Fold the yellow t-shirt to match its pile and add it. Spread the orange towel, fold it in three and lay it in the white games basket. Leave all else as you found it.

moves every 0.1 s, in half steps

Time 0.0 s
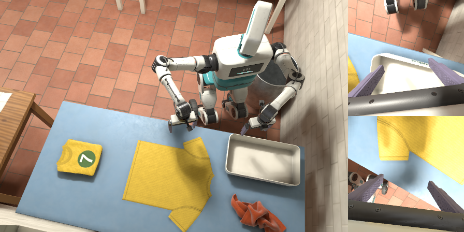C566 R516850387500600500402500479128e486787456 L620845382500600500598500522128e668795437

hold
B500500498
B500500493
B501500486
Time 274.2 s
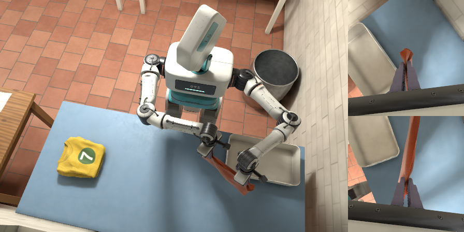C566 R551812337515598488437501423009e473765374 L592812304522596483437500422007e634763364

B458500500
B449500500
B449500500
B456500500
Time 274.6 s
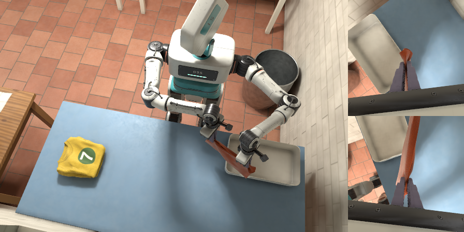C566 R555811360515598488437500423009e477765394 L596812328522596482437500422007e637763384

B468500500
B484500500
B499500505
B508500517
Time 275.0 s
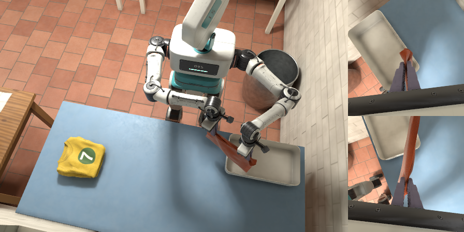C566 R557812366516598488437500422009e479765402 L599812334522596482438500421007e639763393

B512500532
L504500500 B515501545
R504498502 L506500503 B518501556
R502500500 B520501565
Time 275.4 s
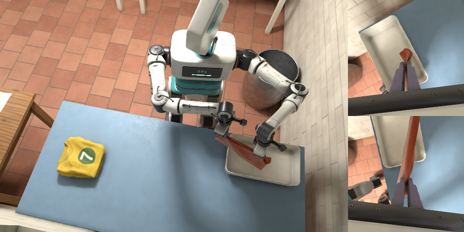C566 R573812362517598491450500414009e489765388 L619812337524596486451500413007e649763400

B521501570
R500500502 B522502570
B522502568
R500500500500498500500 B520501562
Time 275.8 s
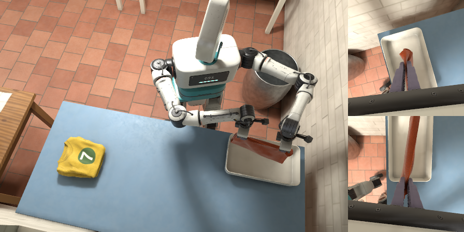C566 R597812362518598494469500405009e510765370 L648812347526596492470500405007e664763415

B517501554
B513501542
L500498500 B509500529
B504500514
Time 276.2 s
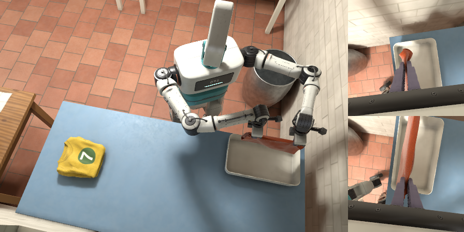C566 R610812364519598497481500402009e524765360 L662812355527596495481500402007e671763426

R494500499 L496498498
hold
hold
hold
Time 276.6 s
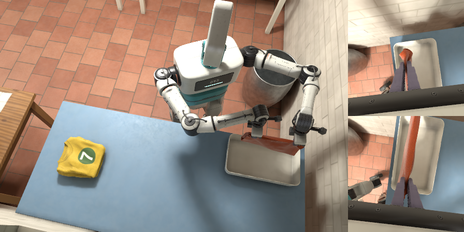C566 R609812364519598497481500402009e524765360 L661812354527596495481500402007e670763426

R500500500500500500500 L500500500
hold
hold
hold
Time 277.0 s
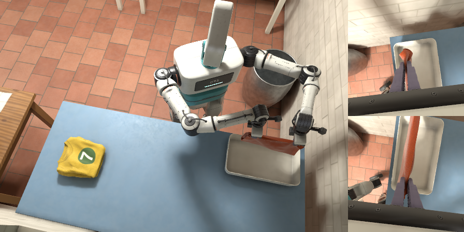C566 R610812364519598496480500402009e524765360 L661812354527596495481500402007e670763426

hold
hold
hold
hold
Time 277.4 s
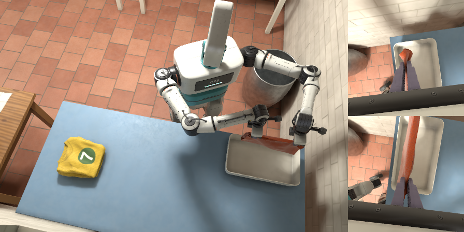C566 R610812364519598496480500402009e524765360 L661812354527596495481500402007e670763426

hold
hold
hold
hold
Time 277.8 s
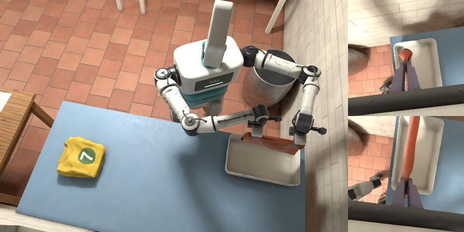C566 R610812364519598496480500402009e524765360 L661812354527596495481500402007e670763426

hold
hold
hold
hold
hold
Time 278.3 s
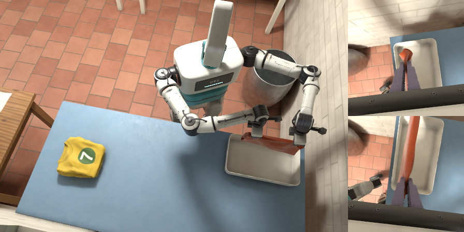C566 R610812364519598496480500402009e524765360 L661812354527596495481500402007e670763426

hold
hold
R500504500 L500504502
R500508502 L500510502
R502518504498498502500 L502518504498500502500
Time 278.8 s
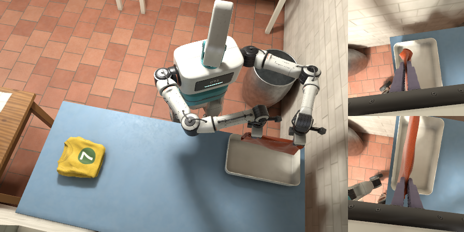C566 R610813364519598496480500402009e524766359 L661813355528596495481500402007e671764426

R502524504496498502500 L499524508496500504500
R501530506494498501500 L499530510495500506500
R499534506494500503500 L499536512495500506500
R502538504496500504500 L499536512495500506500
